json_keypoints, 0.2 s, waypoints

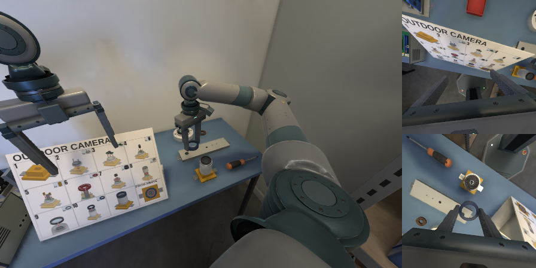R 479 -359 147, 1 -1 -100, -5 100 -1, 58. L 522 -20 289, 0 0 -100, 0 -100 0, 128. Base. Camera 118 -63 555, 57 -56 -60, -70 -72 0
{"right": {"points": [478.3, -358.5, 266.9, 481.2, -398.4, 147.1, 477.4, -320.0, 146.6]}, "left": {"points": [521.9, -19.9, 409.4, 521.7, -93.7, 289.3, 521.6, 54.3, 289.4]}, "base": [0.0, 0.0, 0.000]}

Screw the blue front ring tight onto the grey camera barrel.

{"right": {"points": [417.4, -363.6, 260.6, 426.1, -399.0, 140.7, 408.5, -328.5, 140.6]}, "left": {"points": [522.0, -20.0, 409.2, 521.7, -93.9, 289.1, 521.7, 54.1, 289.3]}, "base": [0.2, -0.2, 0.000]}
